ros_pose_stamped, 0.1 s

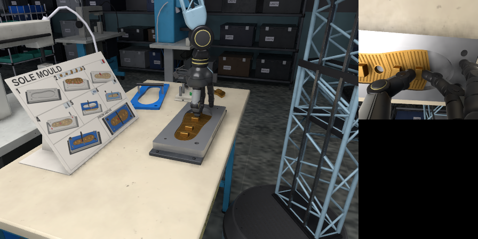R 457 -69 55, 0 0 -100, -55 -84 0, 11, tips 0 -17 175, 30 95 176, 0 17 178, -30 94 176. Camera 773 834 454, -23 -88 -42, -97 26 0
pose: {position: {x: 0.4574, y: -0.0685, z: 0.0553}, orientation: {x: 0.959, y: -0.285, z: 0.000, w: 0.000}}
gripper: {position: 0.0109}
thumb: {thumb_x: 0.0000, thumb_y: -0.0172, thumb_z: 0.1752}
index: {index_x: 0.0303, index_y: 0.0949, index_z: 0.1764}
middle: {middle_x: 0.0000, middle_y: 0.0170, middle_z: 0.1777}
ring: {ring_x: -0.0303, ring_y: 0.0941, ring_z: 0.1758}

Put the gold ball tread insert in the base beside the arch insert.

pose: {position: {x: 0.4575, y: -0.0685, z: 0.0557}, orientation: {x: 0.959, y: -0.285, z: 0.000, w: 0.000}}
gripper: {position: 0.0123}
thumb: {thumb_x: 0.0000, thumb_y: -0.0191, thumb_z: 0.1754}
index: {index_x: 0.0303, index_y: 0.0954, index_z: 0.1764}
middle: {middle_x: 0.0000, middle_y: 0.0165, middle_z: 0.1765}
